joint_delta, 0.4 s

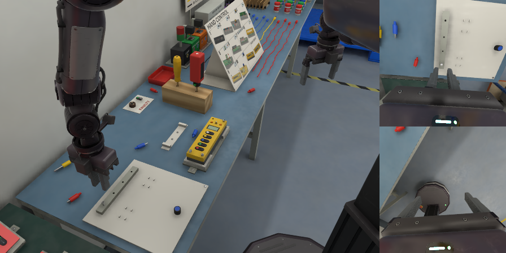R joints -9 0 -5 102 -5 -93 10, 403 -186 935, 0 0 -100, 0 -100 0, 110. L joints 37 87 -99 78 -28 8 42, 222 598 882, 0 0 -100, -70 -71 0, 22. Torso joints 945. Base. Camera -353 550 1493, 74 -25 -63, -33 -94 -1

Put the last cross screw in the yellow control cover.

R499500501501500500500500 L481467491450528519502500
